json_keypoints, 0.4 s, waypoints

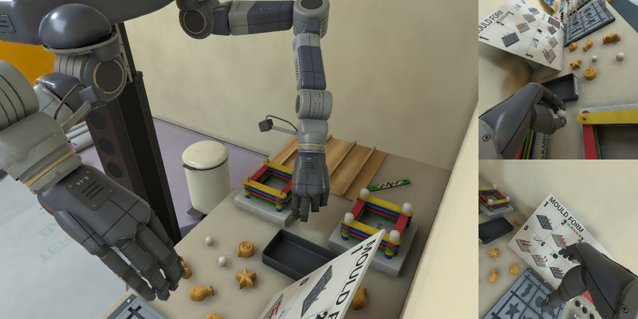R 371 -473 1053, 0 0 -100, 100 0 0, 96, tips 15 -12 123, 21 106 124, 4 106 125, -13 107 122, -28 104 102. L 479 -108 841, 0 0 -100, -25 97 0, 10, tips 14 -33 125, 25 -57 127, 6 -59 125, -10 -40 65, -22 -39 58. Base. Camera 629 -660 1397, -38 72 -58, 90 43 -7
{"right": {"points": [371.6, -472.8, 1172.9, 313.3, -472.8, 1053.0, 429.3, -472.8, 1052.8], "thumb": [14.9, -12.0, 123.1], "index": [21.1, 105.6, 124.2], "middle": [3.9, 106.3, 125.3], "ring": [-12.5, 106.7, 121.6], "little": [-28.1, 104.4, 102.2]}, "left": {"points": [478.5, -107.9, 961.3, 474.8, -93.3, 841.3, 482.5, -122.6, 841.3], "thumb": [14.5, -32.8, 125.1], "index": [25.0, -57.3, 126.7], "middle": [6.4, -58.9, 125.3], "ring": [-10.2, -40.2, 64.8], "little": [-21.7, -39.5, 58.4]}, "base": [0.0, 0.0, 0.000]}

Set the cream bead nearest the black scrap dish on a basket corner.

{"right": {"points": [371.3, -473.0, 1172.7, 313.2, -473.1, 1052.7, 429.2, -473.1, 1052.6]}, "left": {"points": [458.5, -88.5, 1032.2, 455.9, -78.7, 912.2, 461.0, -98.1, 912.2], "thumb": [15.4, -37.3, 124.2], "index": [23.9, -53.3, 125.5], "middle": [6.3, -57.7, 125.6], "ring": [-10.3, -40.3, 64.6], "little": [-21.4, -39.5, 58.3]}}
